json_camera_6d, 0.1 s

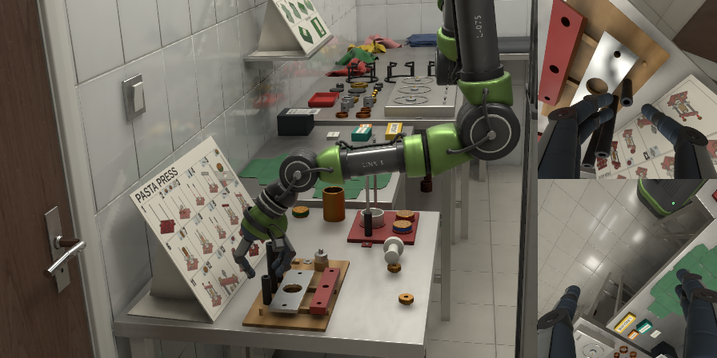R 574 -338 2174, 6 95 32, -86 21 -46, 126, tips 0 -75 146, 12 74 147, -12 74 147. L -9 181 1520, 0 84 55, -96 15 -23, 38, tips 0 28 146, 12 -28 147, -12 -26 147. Base. Camera 1522, -7 -95 -32
{"right": {"position": [0.574, -0.338, 2.174], "rotation": [0.504, 0.245, -0.828, -0.861, 0.215, -0.461], "gripper": 0.126, "thumb": [0.000, -0.075, 0.146], "index": [0.012, 0.074, 0.147], "middle": [-0.012, 0.074, 0.147]}, "left": {"position": [-0.009, 0.181, 1.520], "rotation": [0.270, 0.527, -0.806, -0.963, 0.148, -0.226], "gripper": 0.038, "thumb": [0.000, 0.028, 0.146], "index": [0.012, -0.028, 0.147], "middle": [-0.012, -0.026, 0.147]}, "base": [0.000, 0.000, 0.000]}

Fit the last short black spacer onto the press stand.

{"right": {"position": [0.574, -0.338, 2.174], "rotation": [0.504, 0.244, -0.828, -0.861, 0.216, -0.460], "gripper": 0.126, "thumb": [0.000, -0.075, 0.146], "index": [0.012, 0.074, 0.147], "middle": [-0.012, 0.074, 0.147]}, "left": {"position": [-0.008, 0.202, 1.527], "rotation": [0.269, 0.530, -0.804, -0.963, 0.142, -0.228], "gripper": 0.028, "thumb": [0.000, 0.023, 0.146], "index": [0.012, -0.023, 0.147], "middle": [-0.012, -0.020, 0.147]}, "base": [0.000, 0.000, 0.000]}
